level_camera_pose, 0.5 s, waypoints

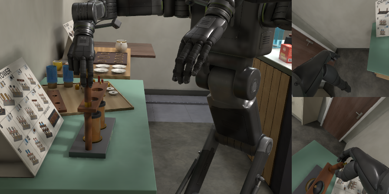R -167 273 953, 0 100 0, 9 1 -100, 27, tips 15 26 124, 24 67 125, 6 67 125, -10 40 64, -21 39 57. L 121 184 753, 0 100 0, 69 0 72, 96, tips 15 12 123, 21 -106 124, 4 -106 125, -13 -107 122, -28 -104 102. Base. Camera 528, 1 31 95, 100 -4 0
R458568488500600500509501400027t500500500i500500500m500500500r500500500l500500500 L530546438500600500569500572096t500500500i500500500m500500500r500500500l500500500 B500500500

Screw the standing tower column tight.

R458568488500600500584500445026i499500500r500500502l500500502
